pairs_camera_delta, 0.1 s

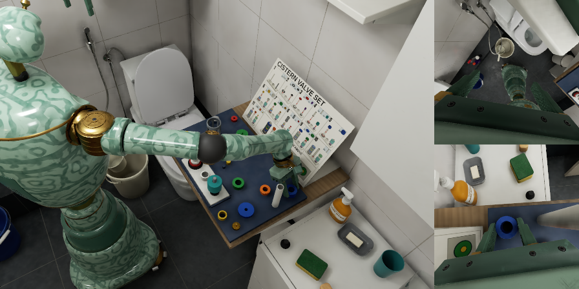R 268 164 1236, 29 83 48, -77 50 -40, 43. L -534 -529 1320, -1 61 79, 87 40 -30, 110. Base. Camera 1115, 1 -61 -79

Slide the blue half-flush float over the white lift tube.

R: position x=+0 y=+0 z=+1 rotation rx=+0.1 ry=+0.0 rz=+0.0 grip=-5 | L: position x=+0 y=+0 z=+0 | base forward=+0 left=+0 turn_left=+0.0
